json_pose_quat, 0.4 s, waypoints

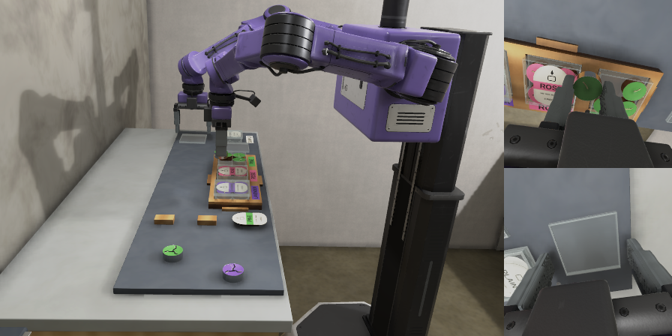R 550 -335 49, 0 0 -100, 100 -6 0, 94. L 463 -26 83, 0 1 -100, -3 -100 -1, 35. Base. Camera 493 1081 454, -10 -93 -36, -100 9 4
{"right": {"position": [0.550, -0.335, 0.049], "rotation": [0.001, -0.727, -0.686, 0.000], "gripper": 0.094}, "left": {"position": [0.463, -0.026, 0.083], "rotation": [0.003, -1.000, 0.016, 0.001], "gripper": 0.035}, "base": [0.000, 0.000, 0.000]}

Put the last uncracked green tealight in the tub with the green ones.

{"right": {"position": [0.550, -0.335, 0.050]}, "left": {"position": [0.451, -0.064, 0.075], "rotation": [0.000, -1.000, 0.017, 0.000], "gripper": 0.032}}
